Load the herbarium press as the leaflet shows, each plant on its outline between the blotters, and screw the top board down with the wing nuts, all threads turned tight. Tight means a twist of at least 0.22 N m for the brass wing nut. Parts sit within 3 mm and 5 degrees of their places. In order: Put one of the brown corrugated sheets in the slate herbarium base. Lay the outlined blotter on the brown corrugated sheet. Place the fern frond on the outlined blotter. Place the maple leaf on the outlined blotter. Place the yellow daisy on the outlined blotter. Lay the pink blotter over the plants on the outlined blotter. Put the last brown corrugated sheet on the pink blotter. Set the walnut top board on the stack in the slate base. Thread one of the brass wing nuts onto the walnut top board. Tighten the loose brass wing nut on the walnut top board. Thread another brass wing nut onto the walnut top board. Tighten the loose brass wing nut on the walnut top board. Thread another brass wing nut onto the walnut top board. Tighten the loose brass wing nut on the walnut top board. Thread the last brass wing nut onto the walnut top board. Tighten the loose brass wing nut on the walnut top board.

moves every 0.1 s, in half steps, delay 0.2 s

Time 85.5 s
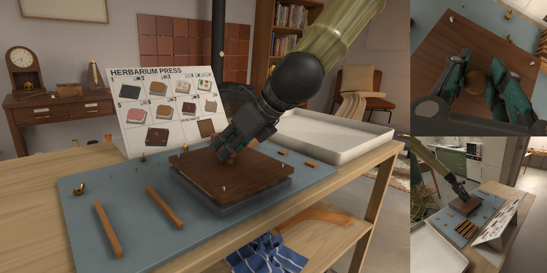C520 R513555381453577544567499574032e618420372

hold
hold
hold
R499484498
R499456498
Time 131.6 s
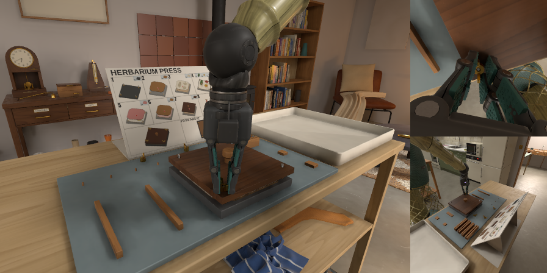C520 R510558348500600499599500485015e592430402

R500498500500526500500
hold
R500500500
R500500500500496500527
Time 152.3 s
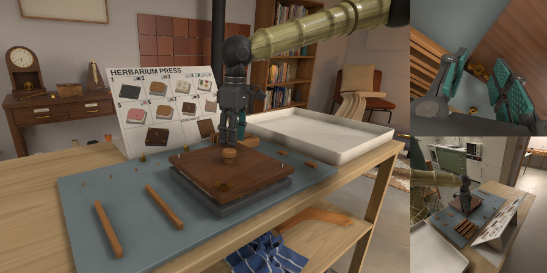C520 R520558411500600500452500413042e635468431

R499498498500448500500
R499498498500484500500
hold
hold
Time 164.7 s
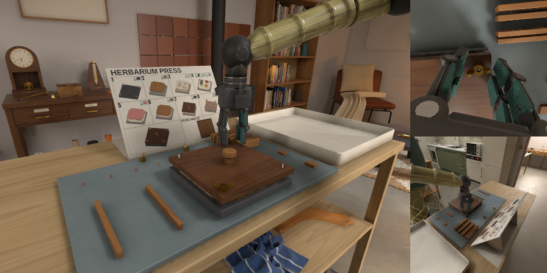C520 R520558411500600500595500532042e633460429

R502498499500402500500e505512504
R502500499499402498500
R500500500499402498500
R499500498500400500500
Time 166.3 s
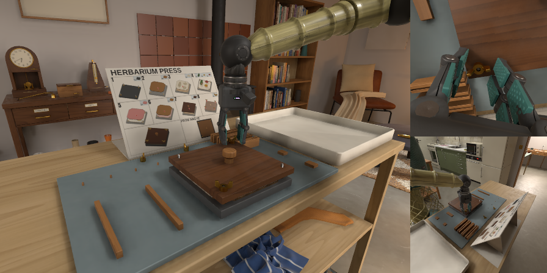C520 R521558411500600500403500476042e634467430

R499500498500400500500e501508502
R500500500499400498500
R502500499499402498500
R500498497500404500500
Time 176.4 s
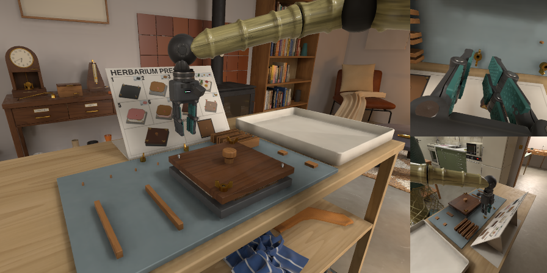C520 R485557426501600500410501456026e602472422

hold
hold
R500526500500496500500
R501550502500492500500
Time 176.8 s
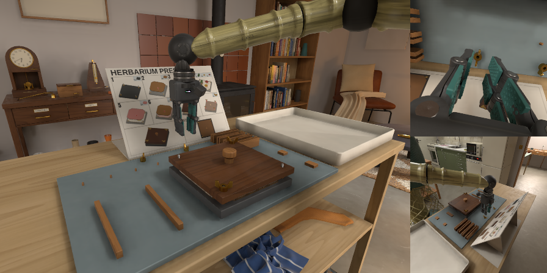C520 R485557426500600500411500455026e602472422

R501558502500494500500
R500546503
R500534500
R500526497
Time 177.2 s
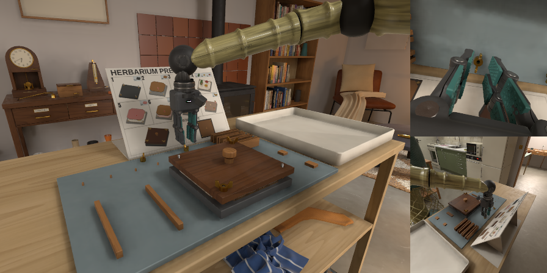C520 R485566426500600500412500452026e601476422

R500516497
hold
hold
R502498499
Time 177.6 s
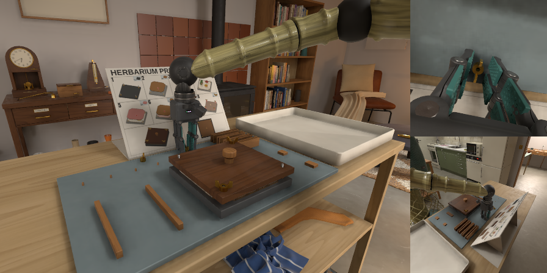C520 R485572426500600500412500452026e600478421

hold
hold
R500498500500500500474
hold
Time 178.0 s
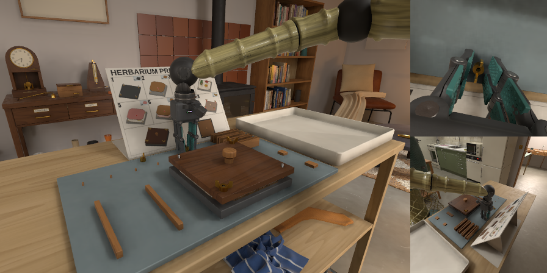C520 R485572426500600500412500452026e600478421

hold
hold
hold
hold
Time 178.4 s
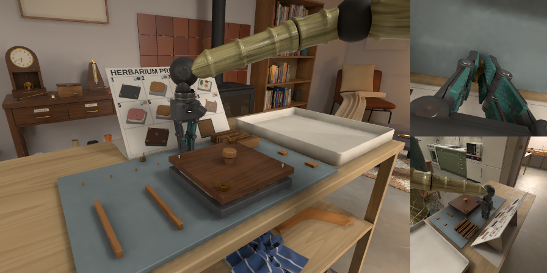C520 R485572426500600500412500452012e600478421

R500474497
R500430497
R499400496
R497398490
R494420468499482498500
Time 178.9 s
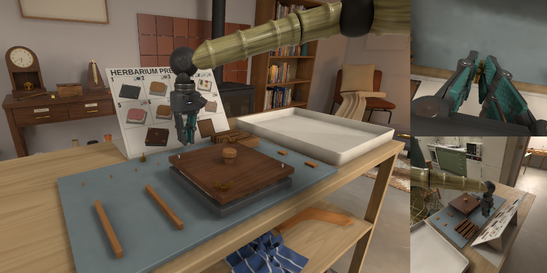C520 R485562426500600501412500452012e601475422

R487454438499450498500
R482478414499428498500
R481494400500424500500
R480498395500424500500
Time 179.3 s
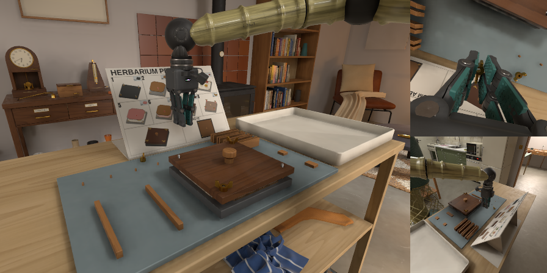C520 R483547417500600500427500431012e602467421

R479500394499422498500
R480512405499424498500e467512485
R485532422497424500500
R490532450498440501500
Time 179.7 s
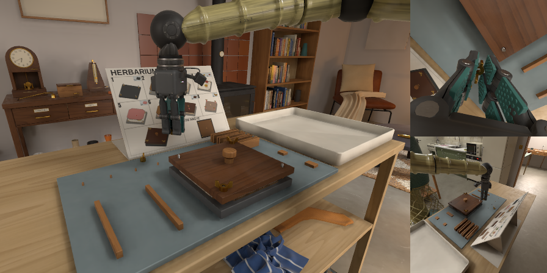C520 R479547394500600501478501402012e595466418

R496516481498474501500
R501502494500494500500
hold
hold
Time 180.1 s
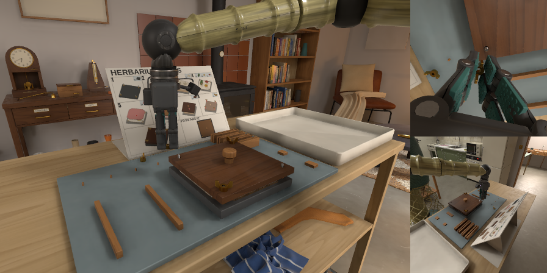C520 R477553385500600500513500401012e591470416

R523504498
R546510496
R536512496
R512512499
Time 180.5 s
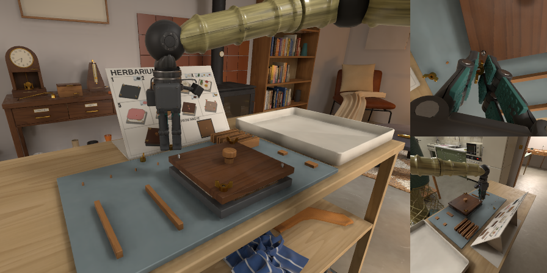C520 R481553385500600501513500401012e592470417

R499510498
hold
R502498499
hold
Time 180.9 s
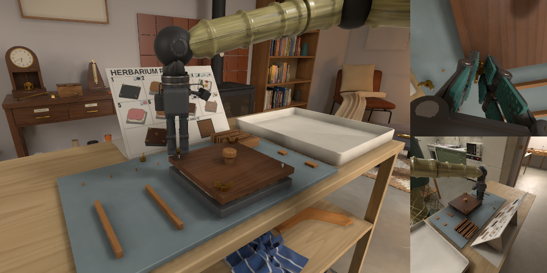C520 R484556385501600500513500401012e596470418

hold
R499502498
R499504498
R499504498
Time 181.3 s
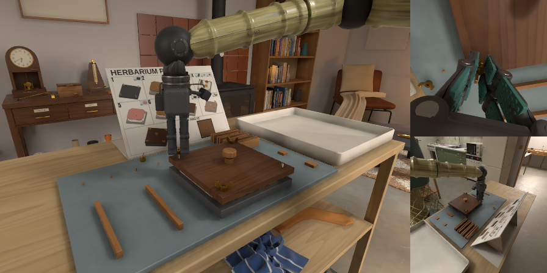C520 R484556385500600500513500401012e596470419

R499506498
R500506500
R502506499
hold
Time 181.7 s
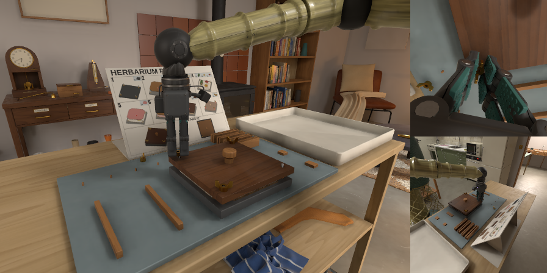C520 R484557385500600500513500401012e595471418

R499504498
hold
hold
R499500498500542500500
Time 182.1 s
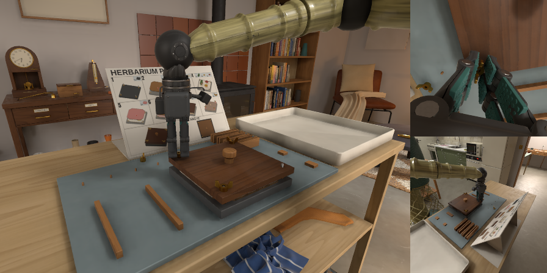C520 R484558385500600500513500401012e595471418

R499500498500584500500
R499500498501598502500
R498500497501600502500e488448484
R499500498500600500500e481414471
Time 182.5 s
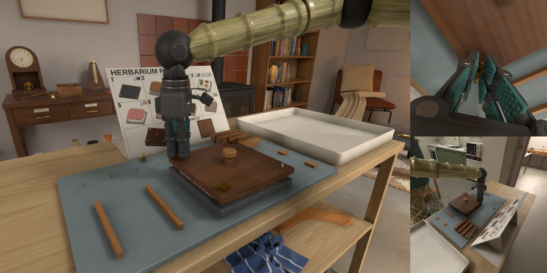C520 R484558385501600500472500404012e595470418

R499500498500602500500
R499500498502604499500
R499500498500604500500
R499500498501604502500
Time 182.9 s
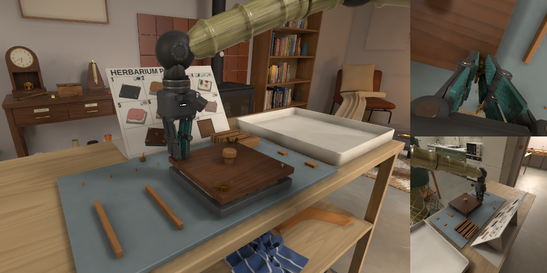C520 R484558385500600500413500451012e593458414

R499500498503606500500
R499500498500604500500
R499500498500602500500e491472484
R499500498500604500500
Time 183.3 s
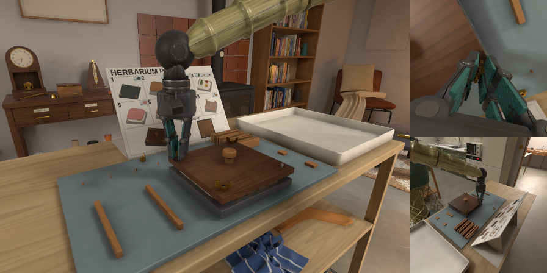C520 R484558385500600500404500529012e591454412

R499500498502604499500
R499500498503602500500
R499500498501604502500
R499500498501604502500
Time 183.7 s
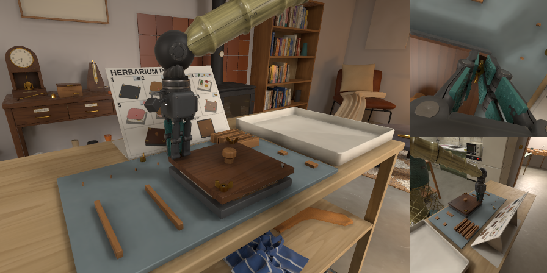C520 R484558385501600500453500588012e589448409

R499500498500604500500
R499500498500604500500
R499500498503606500500e483462470
R499500498502608499500
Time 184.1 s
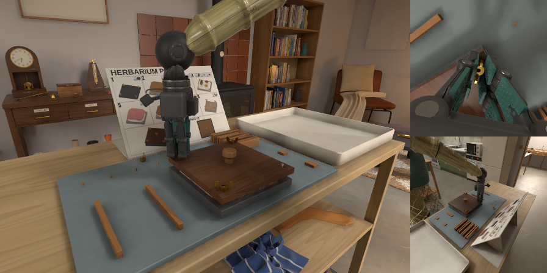C520 R484558385500600500531500595012e587442405

R499500498500608500500
R499500498501608502500
R499500498503608500500e475458456
R499500498502608499500
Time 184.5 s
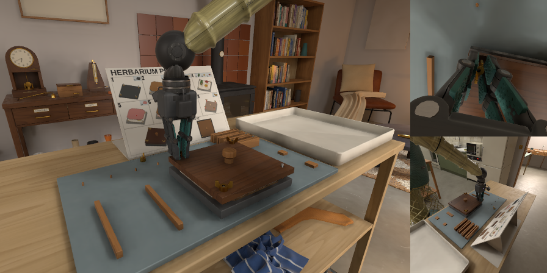C520 R484558385500600499591500541012e584435399

R498500497502610499500
R498500497502608499500e471462444
R499500498500608500500
R499500498503604500500
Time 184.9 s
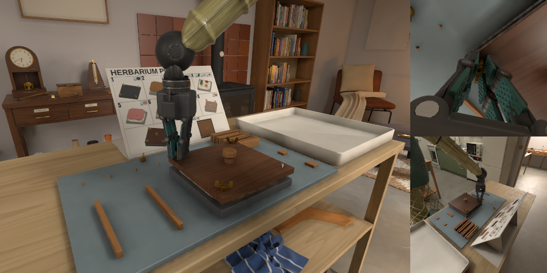C520 R484558385500600500591500460012e578427390

R499498498502566499500
R498498497500524500500
hold
hold
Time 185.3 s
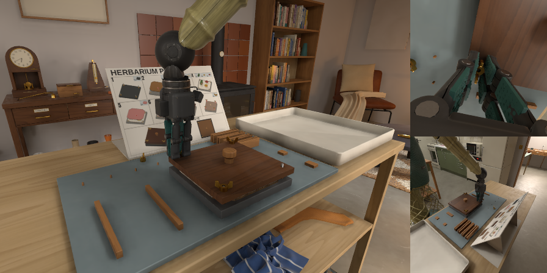C520 R484558385501600500552500414012e573421379

R499498498500490500530
R499498498500476500500
R499500498500442500500
R500500500500410500500
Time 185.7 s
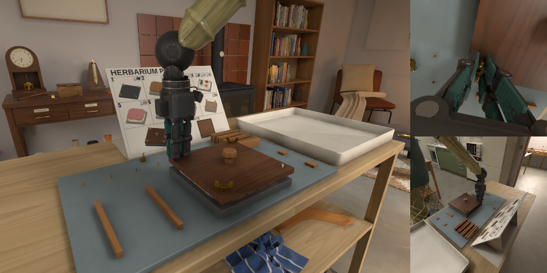C520 R484558385501600500556500417017e573420379

R501500502498396501500e527530550
R500500500498392501500
R502500499500392500500
R502502499500392500500
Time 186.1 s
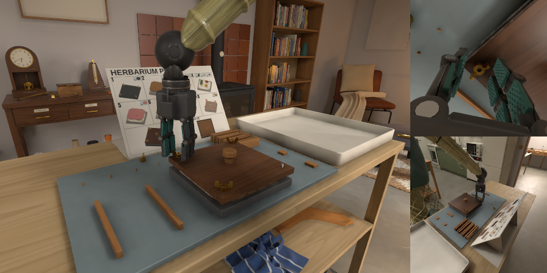C520 R484558385500600500595500470042e577425388

R500500500500392500500
R500500500499394498500
R499500498499392498500
R499500498500392500500
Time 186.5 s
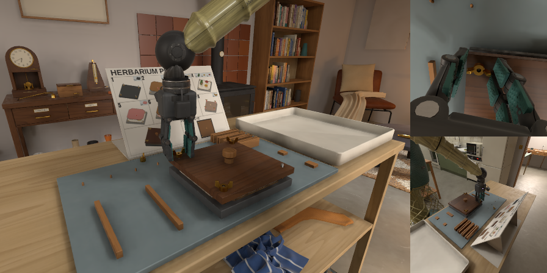C520 R484558385500600500586500550042e583434398

R500500500498394501500
R502500499498394501500e514528522
R502500499500396500500
R500500497500396500500
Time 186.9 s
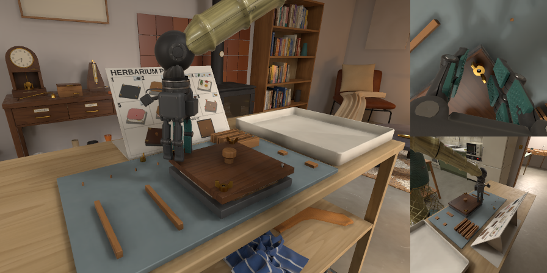C520 R484558385500600500522500598042e587442405

R499500498499396498500
R500500500500398500500
R500502500500398500500
R500500500500398500500
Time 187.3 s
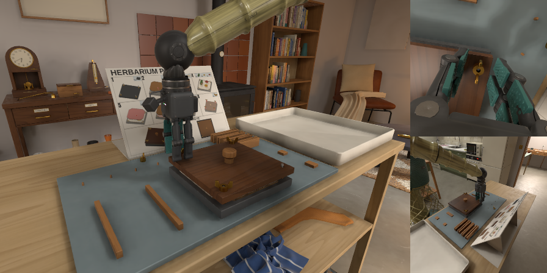C520 R484558385500600500445500584042e589448409

R500498497499398498500
R500500497499398498500
R500500500500398500500
R500500500500400500500
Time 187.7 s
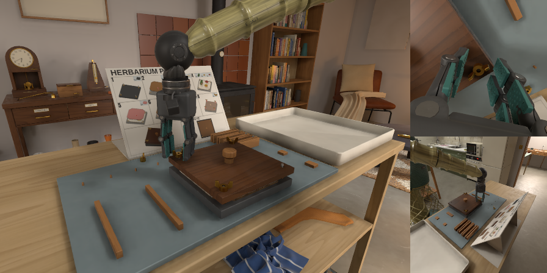C520 R484558385501600500402501519042e591453412

R499498498500400500500
R499500498500398500500
R500500497499398498500
R502500499499398498500
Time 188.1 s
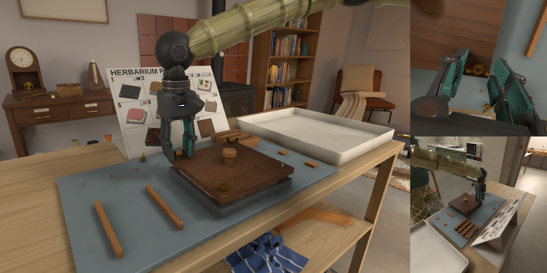C520 R484558385500600500417500445042e592458414

R500500500500396500500e513546518
R502500499500398500500e518570524
R500502500500410500500
R500502500500450500500
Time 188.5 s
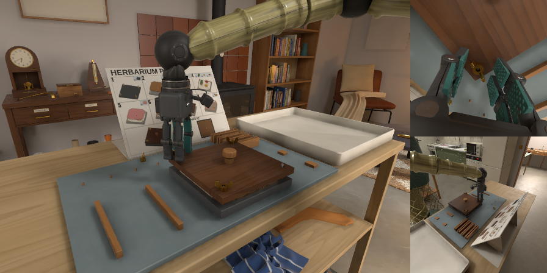C520 R484558385500600500481500402042e594464416

hold
R500498497500498500500e501506502
Re501506502
hold
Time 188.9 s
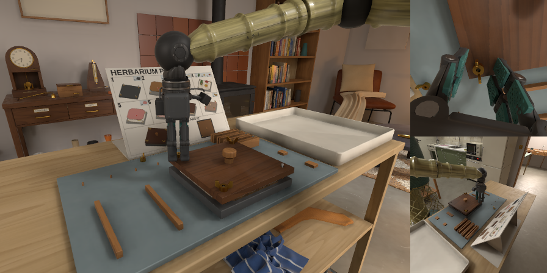C520 R484558385500600500513500401042e595470418

R499498498500502500472
R500498497500506500500
R500498497500512500500
R500500500500522500500
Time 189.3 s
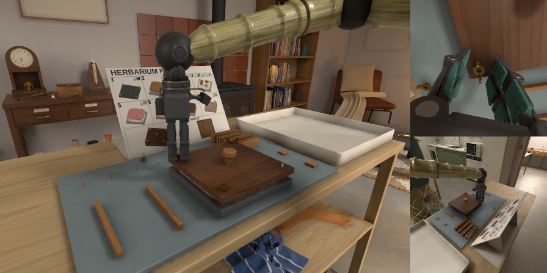C520 R484558385500600500512500401028e595471418

R499498498500540500500
R499498498500570500500
R499498498500592500500
R500500500501600502500
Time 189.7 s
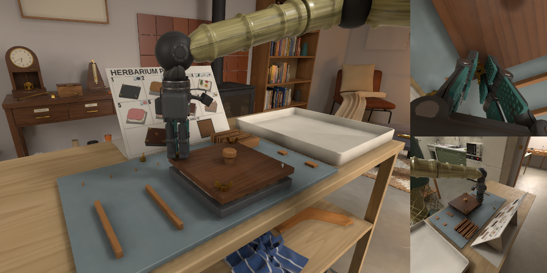C520 R484558385500600500487500401015e595470418

R502500499501600502500e499494498
R500498497500600500500
R499498498500600500500
R499498498500600500500
